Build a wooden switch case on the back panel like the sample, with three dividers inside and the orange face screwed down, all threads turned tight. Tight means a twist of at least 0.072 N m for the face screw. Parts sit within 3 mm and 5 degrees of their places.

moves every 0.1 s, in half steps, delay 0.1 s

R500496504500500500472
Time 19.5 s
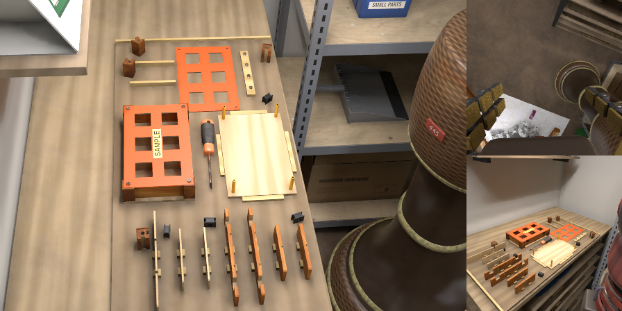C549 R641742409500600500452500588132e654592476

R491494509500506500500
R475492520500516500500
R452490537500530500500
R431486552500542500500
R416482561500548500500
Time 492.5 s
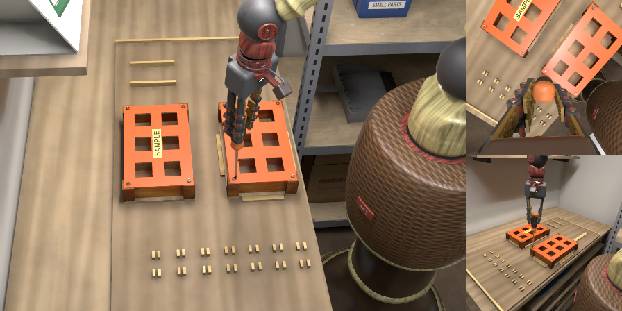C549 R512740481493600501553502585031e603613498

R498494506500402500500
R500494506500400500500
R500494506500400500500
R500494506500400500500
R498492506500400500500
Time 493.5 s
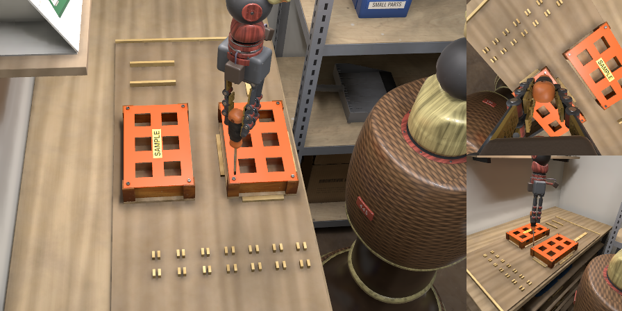C549 R510738483501600493403502523031e599613499

R500496506500400502500
R500498504500408500500
R500504504500432500500
R502510502500458500500
R504506502500480500500
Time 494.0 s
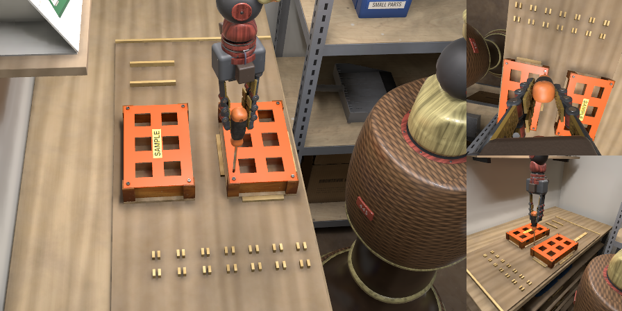C549 R510739484504600495408502462031e596614499

hold
R502496500
hold
R502498500
R502502502
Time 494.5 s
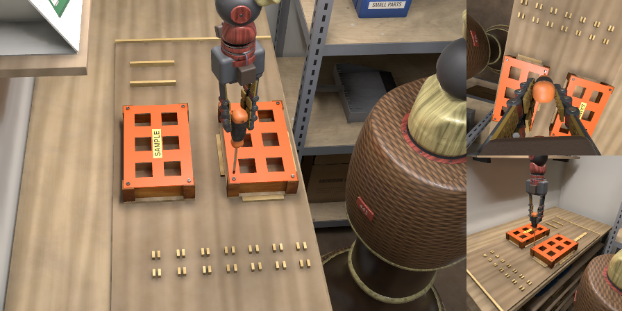C549 R510740484504600495409502459031e595614499

R502508502
R502508500
R504506500
R504504500
R504502502498508502500
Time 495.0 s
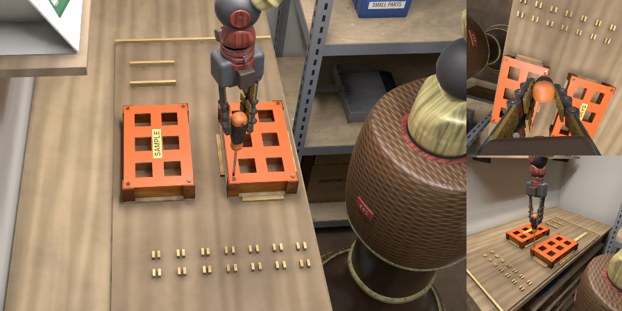C549 R510742484504600495408502460031e594615499

R506502502500546502500
R508502503500588500500
R510502501500606500500
R512502499500610500500
R512502497500612498500
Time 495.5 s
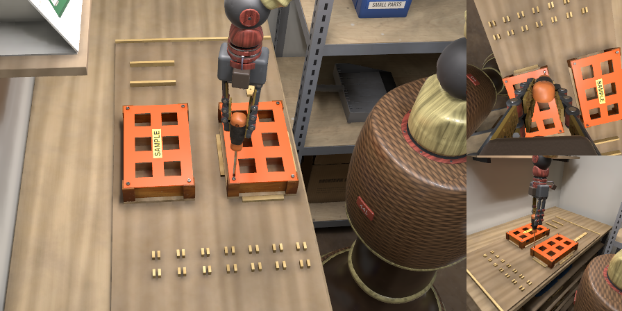C549 R512742484498600494405500533031e599614499

R510502497498604498500
R508502499498566498500
hold
R504502500
hold
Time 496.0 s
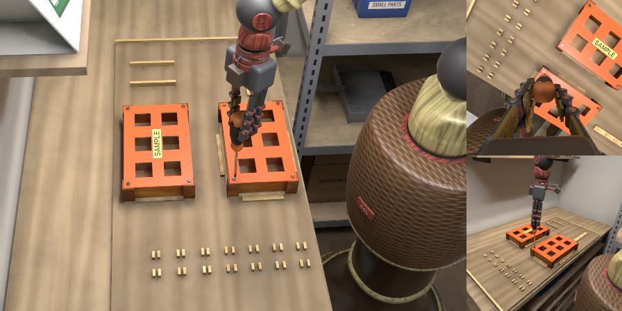C549 R512742484495600495433500574031e601613499

R504502500498508498500
R506502496498548498500
R508502495498588498500
R508502493496604498500
R509502491496602500500
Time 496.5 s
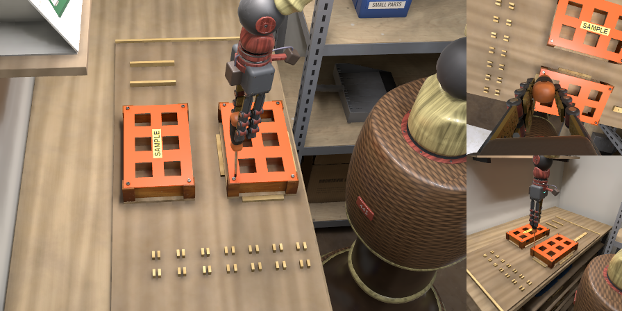C549 R513742483493600499481500598031e603613499

R506502492494566498500
R504502496494526498500
R502502498
hold
R504502496496504500500
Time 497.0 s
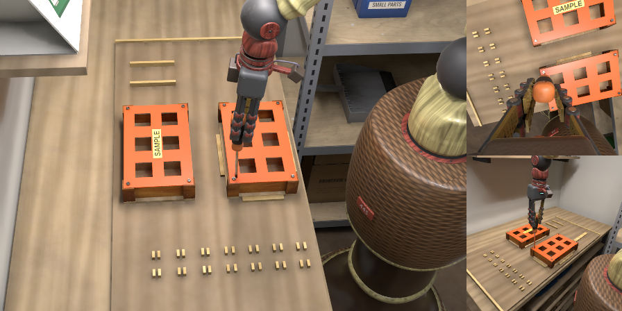C549 R513742483493600501511500599031e602613498

R502502494496540500500
R501502492494580500500
R499502492494602500500
R497502492496606502500
R498502494496574504500
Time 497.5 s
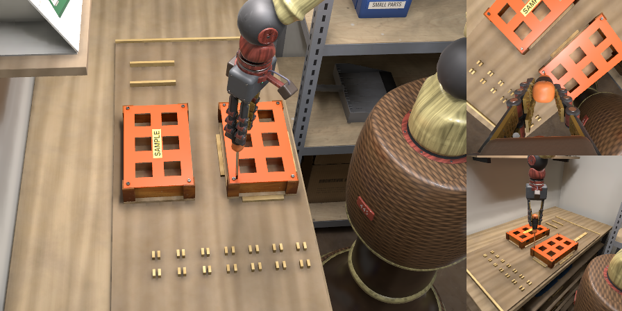C549 R513742481495600506572500569031e600613497

R500502496494530504500
hold
hold
R496502498496546504500
R494502496496594504500
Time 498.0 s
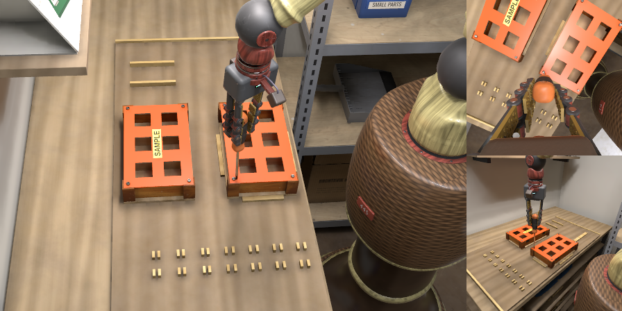C549 R513742481496600506588500547031e599614496

R490502495496610504500
R490502497498604504500
R494502500498566506500
hold
hold
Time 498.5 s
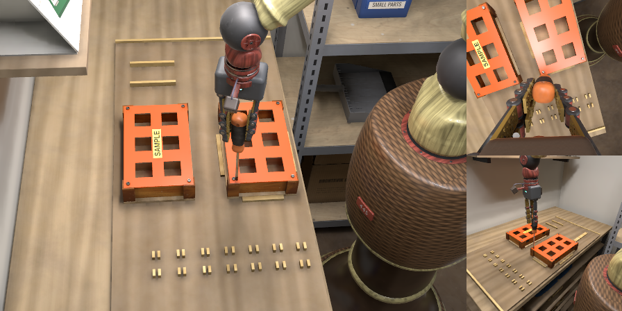C549 R511742480502600507598500479031e595615495

hold
R494502504500546506500
R490502505500594506500
R490502507500610506500
R491502509500604506500
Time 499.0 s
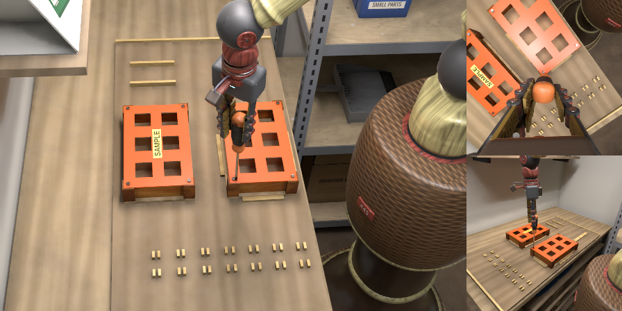C549 R510742480505600505573500431031e592616495

R495502508502566506500
R500502506
hold
hold
R500490504504496504500
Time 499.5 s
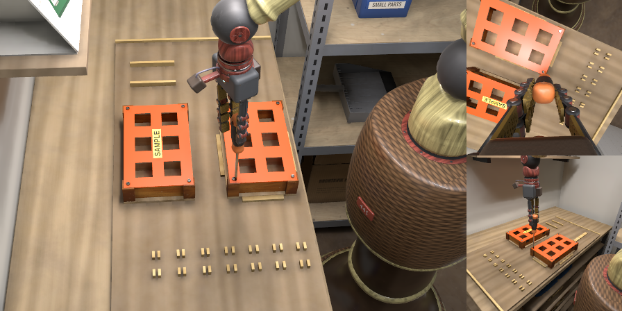C549 R509742481506600503550500413031e592616496

R500482504502494502500
R500480504502494502500
hold
hold
hold
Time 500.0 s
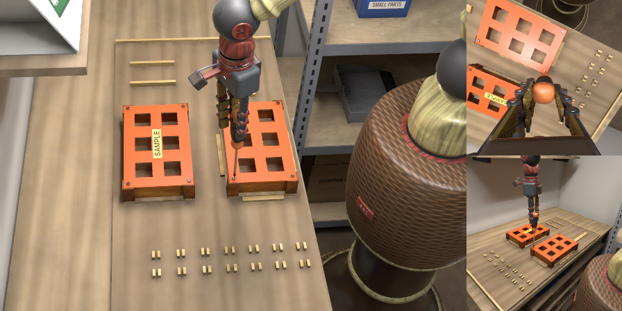C549 R509740481504600504553502415031e594615496

R502498502500478500500
R502496504500452500500
R504494504500428500500
R504494502500412500500
R502494502500404500500
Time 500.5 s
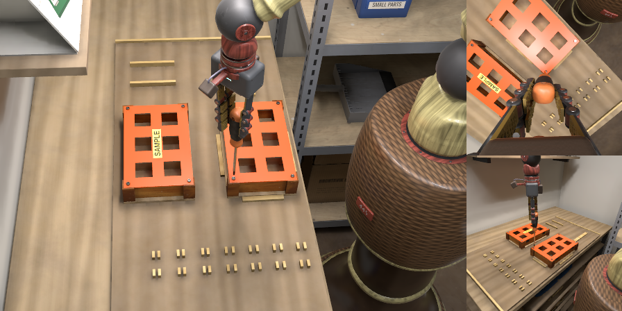C549 R509740482501600506592502460031e595615496

R502494502500400500500
R502494504500398500500
R504496504500398498500
R502494504500398498500
R502494504498398500500
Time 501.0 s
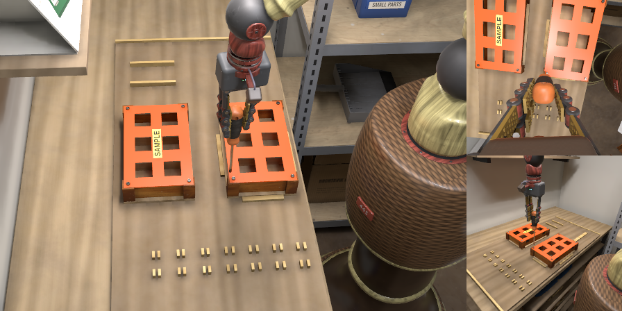C549 R509739482496600505590501544031e599614497

R504494504498398500500
R504494504500398500500
R502494504502398500500
R502494502500398500500
R502494502500398500500
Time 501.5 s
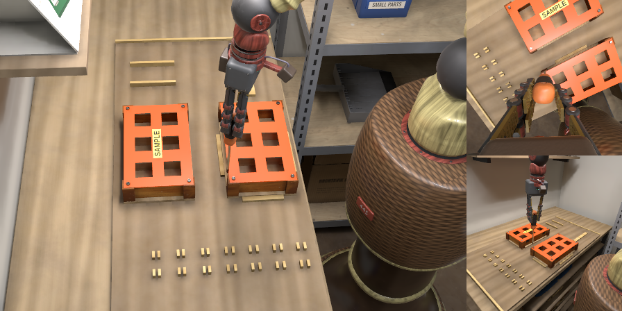C549 R509738483494600499515502599031e601613498

R504494504500398500500
R504494504500398500500
R504494504500398500500
R504496504500398500500
R502496504500398500500
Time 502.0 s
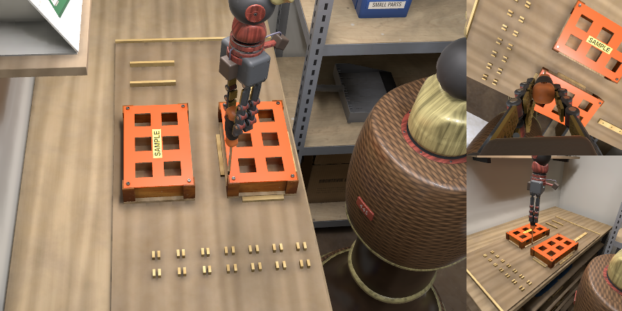C549 R510738484497600494427502569031e600613499

R502494502500398500500
R504494502500398500500
R504496502500400500500
R504498504500406500500
R504504504500430500500
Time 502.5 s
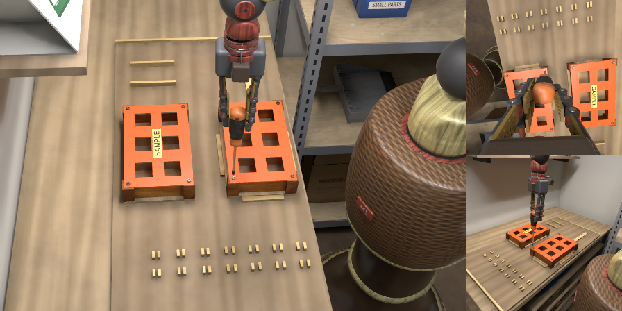C549 R510738484503600494402502482031e597614499

R504510502498458500500
R502508500498480500500
hold
hold
hold
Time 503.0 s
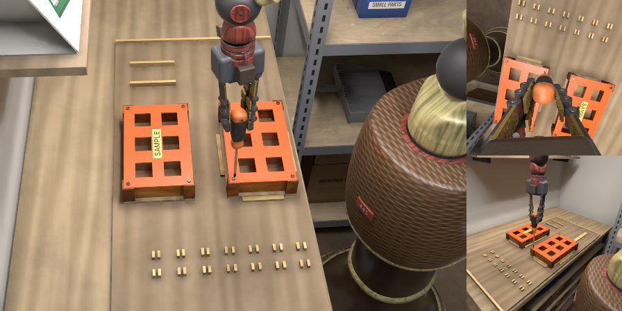C549 R510740484504600494407502463031e596614499

hold
R504502502502498502500
R502506502
R502506502
R502504500
